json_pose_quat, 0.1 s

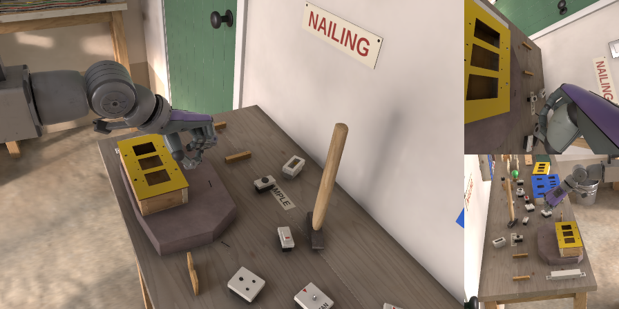R 751 -46 150, 28 -43 -86, 81 59 -3, 0, tips 18 42 102, 20 51 102, 7 32 70, -8 29 64, -17 31 57. Base. Camera 543 -547 601, 37 69 -62, 89 -45 3
{"arm": {"position": [0.751, -0.046, 0.150], "rotation": [0.230, 0.435, 0.861, -0.133], "gripper": 0.000, "thumb": [0.018, 0.042, 0.102], "index": [0.020, 0.051, 0.102], "middle": [0.007, 0.032, 0.070], "ring": [-0.008, 0.029, 0.064], "little": [-0.017, 0.031, 0.057]}, "base": [0.000, 0.000, 0.000]}

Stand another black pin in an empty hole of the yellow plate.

{"arm": {"position": [0.750, -0.047, 0.150], "rotation": [0.303, 0.444, 0.826, -0.173], "thumb": [0.019, 0.046, 0.101], "index": [0.021, 0.046, 0.099], "middle": [0.007, 0.033, 0.069], "ring": [-0.008, 0.029, 0.063], "little": [-0.016, 0.031, 0.057]}}
